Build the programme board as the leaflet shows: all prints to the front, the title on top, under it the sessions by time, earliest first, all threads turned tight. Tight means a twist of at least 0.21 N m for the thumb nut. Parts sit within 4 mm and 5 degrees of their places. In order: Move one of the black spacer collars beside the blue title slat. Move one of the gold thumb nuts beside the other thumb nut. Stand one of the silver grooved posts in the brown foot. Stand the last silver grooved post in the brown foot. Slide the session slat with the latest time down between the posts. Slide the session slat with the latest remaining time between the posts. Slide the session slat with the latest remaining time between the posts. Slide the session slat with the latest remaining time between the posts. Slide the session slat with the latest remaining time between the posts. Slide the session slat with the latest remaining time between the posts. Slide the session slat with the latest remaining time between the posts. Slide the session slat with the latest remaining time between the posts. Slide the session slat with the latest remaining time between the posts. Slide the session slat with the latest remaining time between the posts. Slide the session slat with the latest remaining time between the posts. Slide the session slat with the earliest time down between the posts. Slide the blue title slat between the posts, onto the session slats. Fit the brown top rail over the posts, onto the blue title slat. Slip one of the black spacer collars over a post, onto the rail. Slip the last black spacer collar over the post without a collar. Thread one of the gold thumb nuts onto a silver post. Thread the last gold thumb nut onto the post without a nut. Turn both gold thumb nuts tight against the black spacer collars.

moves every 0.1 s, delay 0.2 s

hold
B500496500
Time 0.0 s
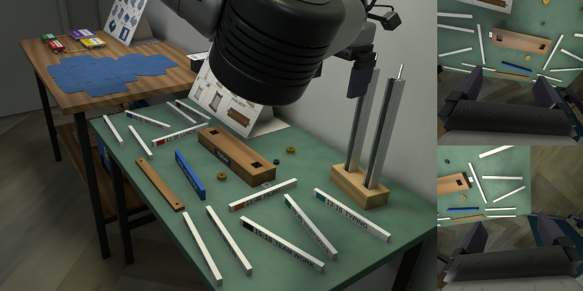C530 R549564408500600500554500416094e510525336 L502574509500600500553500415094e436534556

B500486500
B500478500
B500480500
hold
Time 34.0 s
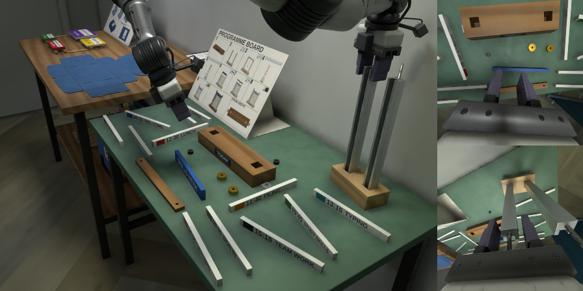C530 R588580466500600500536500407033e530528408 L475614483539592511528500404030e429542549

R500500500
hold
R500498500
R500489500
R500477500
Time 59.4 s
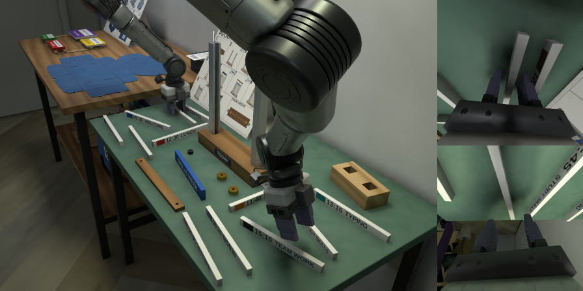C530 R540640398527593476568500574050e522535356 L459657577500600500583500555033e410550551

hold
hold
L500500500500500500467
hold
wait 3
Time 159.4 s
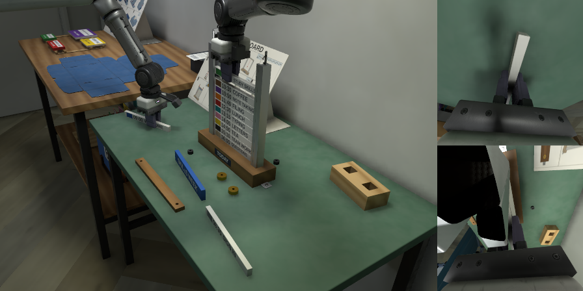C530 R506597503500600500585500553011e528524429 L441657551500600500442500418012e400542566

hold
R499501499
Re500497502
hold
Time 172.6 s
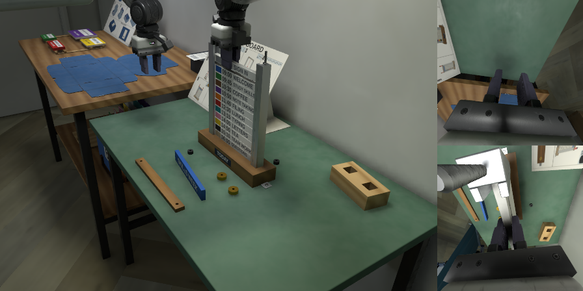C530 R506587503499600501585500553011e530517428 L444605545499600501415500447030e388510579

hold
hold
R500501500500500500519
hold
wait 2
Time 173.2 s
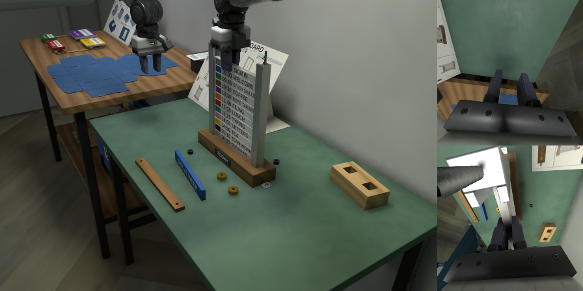C530 R506589503500600500585500553012e530517429 L444605545499600501415500447030e388510579

hold
hold
hold
hold
hold
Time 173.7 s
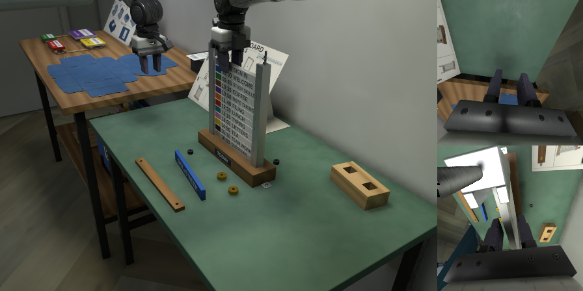C530 R506589503500600500585500553030e530517429 L444605545499600501415500447030e388510579

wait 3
R500493500 L502503494
R500482500 L507508484502501501500
R492474494e506483498 L514514470504502503500
R477474485 L520520456506503504500
R467482472 L523524448507503504500
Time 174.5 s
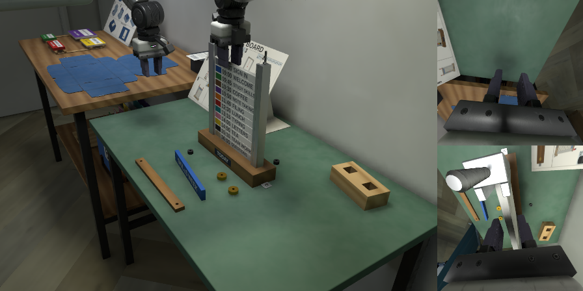C530 R505584503500600501585500553030e531516428 L445607541498600503415500447030e391512579

R466493459 L523526444508503504500e565535469
R481505450 L524526444508504504500
R506514446 L525525444508504504500
R524519445e513503447 L524525444508503504500
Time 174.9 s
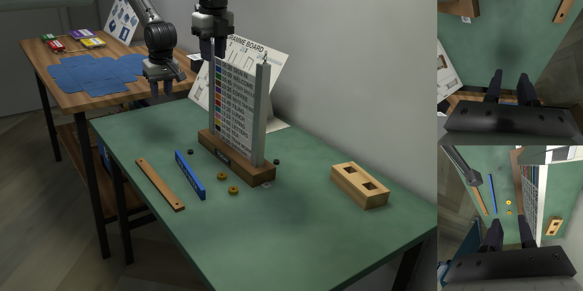C530 R493578489500600501585500553030e534511423 L455618519492599513413500451030e415525570

R530520445e511500442 L524525444508503504500
R530520445e507500442 L524524446508504503500
R529521445 L523523449507504503500
R528521445 L518519458506503503500
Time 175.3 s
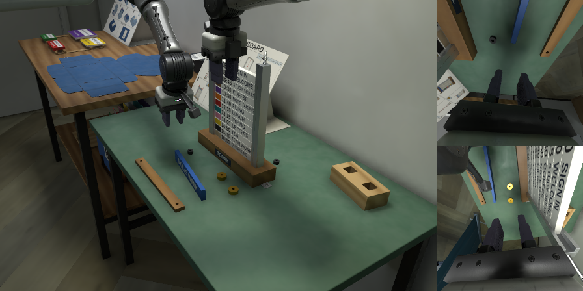C530 R503585467500600501585500553030e540512402 L466628496487596525410500456030e438540550

R526521444 L513513469505502502500
R524520444 L508508482
R523520444e489496447
R521521444e487495452
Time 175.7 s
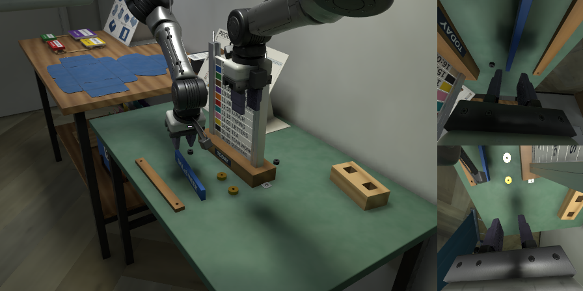C530 R515594443500600501585500553030e540513377 L473635480485593534409500459030e450549528

R519520447 L500500501
R515516455
R511511467
R507507482
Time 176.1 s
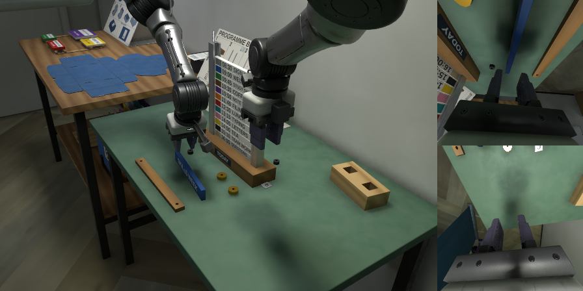C530 R523603420499600501585500553030e535511355 L474636479485593534409500459030e450550526

R503503493
hold
hold
hold
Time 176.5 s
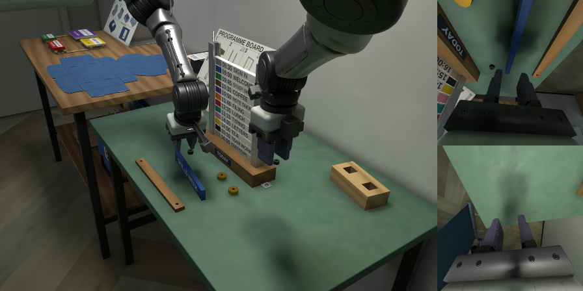C530 R526605413499600501585500553030e532511347 L474636479485593534409500459030e450550526

hold
L505506489494500497500
L510513477487500494500e497506496
L515521464479501491500e493512493
L518526459475501490500e489517490
L513530469482500492500
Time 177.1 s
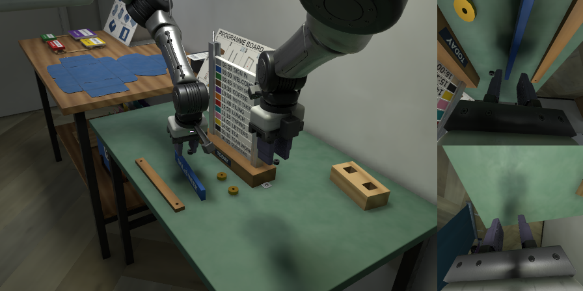C530 R526605414500600501585500553030e532511348 L476639475489596525409500459030e450551525

L506531485491500496500
L501528496
L500522500
L500512501
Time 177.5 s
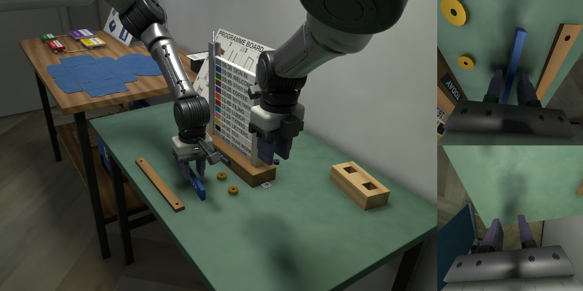C530 R526605413500600500585500553030e532511348 L481651462499600501408500460030e446558519

L500504500
hold
hold
hold
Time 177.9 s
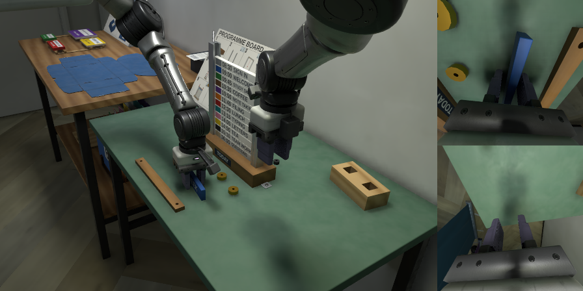C530 R526605414500600500585500553030e532511348 L481657462500600500408500460030e444561516

hold
hold
L500500500500500500470
hold
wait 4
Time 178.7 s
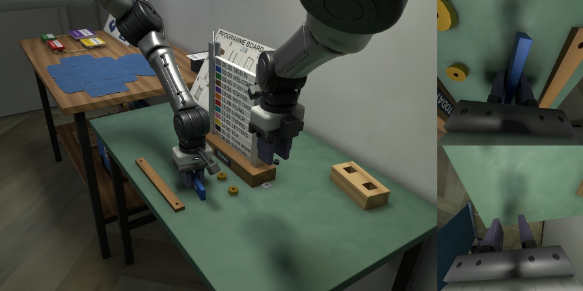C530 R526605414500600501585500553030e532511348 L481657462500600500408500460018e444561516

hold
hold
L500494500
L500482500
L502468502
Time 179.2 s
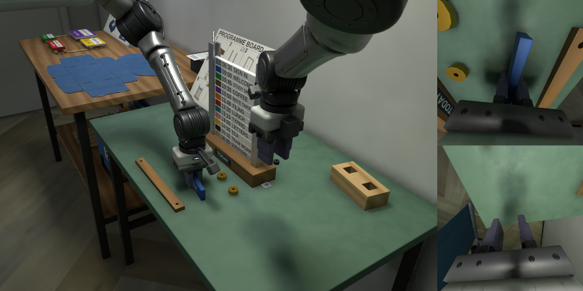C530 R526605414500600501585500553030e532511348 L481657462500600500408500460012e444561516

L504456504499499502500e511478524
L506447507499498504500e513472527
L510441512498497506500e512469528
L512439514497496507500e510468527
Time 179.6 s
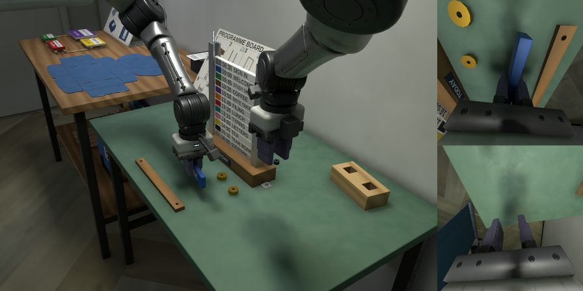C530 R526605413500600501585500553030e532511348 L482645463499600500409499460012e446556523

L512439515497496508500e510467525
L513439515497496508500
L515439515497496508500
R500500500 L518440516497496508500
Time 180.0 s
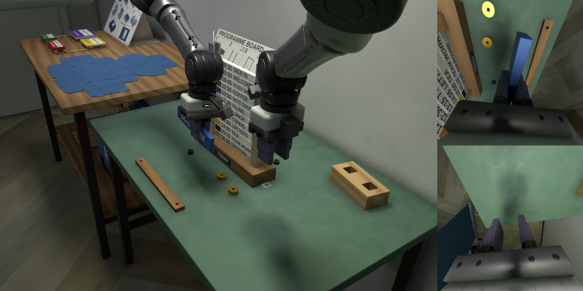C530 R526605414500600501585500553030e532511348 L486619468491599496411490455012e451542534

L521442517496497508500
L524443518496496508500
L527444520496496507500e509468508
L530451521497497506500
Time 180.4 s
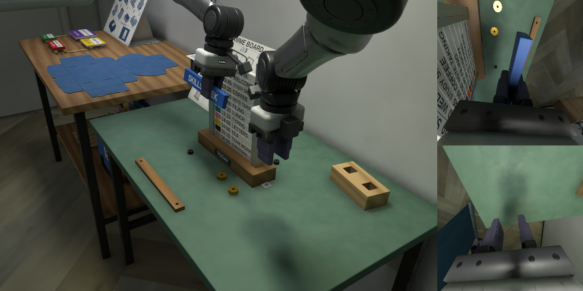C530 R526605414500600501585500553030e532511348 L493594475480598490415478451012e453529542

L532463522497497505500
L530479519498498504500
L524494515
L516502509
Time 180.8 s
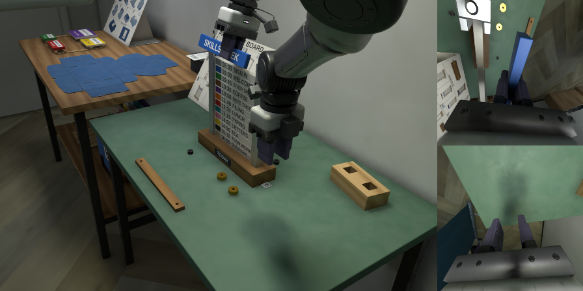C530 R526605414500600501585500553030e532511348 L505574484472595484420468449012e457518544

L507503504
hold
L500500500500500500500
hold
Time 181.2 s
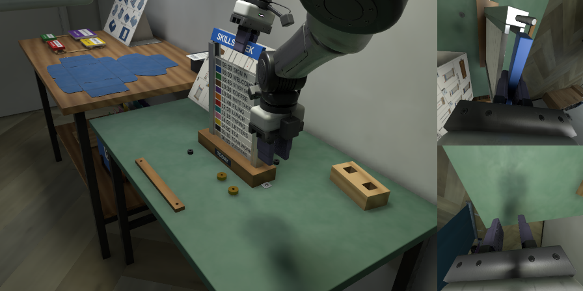C530 R526605413500600500585500553030e532511348 L513573489471594483421466448012e459517542

L500500500
hold
L501501500
L503503500
L505504499500500501500
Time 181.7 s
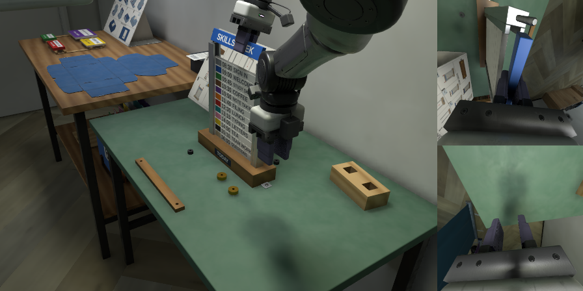C530 R526605414500600501585500553030e532511348 L513573489471594483421466448012e459517542

L506504499
L506504499501500499500
L504503501502501496500
L501503501505502491500
